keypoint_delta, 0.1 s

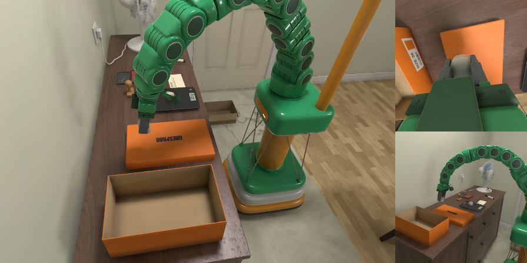R -157 581 623, -21 98 -3, -17 -1 99, 39. Camera 734, 3 69 72, 100 -4 0

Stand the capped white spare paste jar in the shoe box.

R523490452493500535505501459
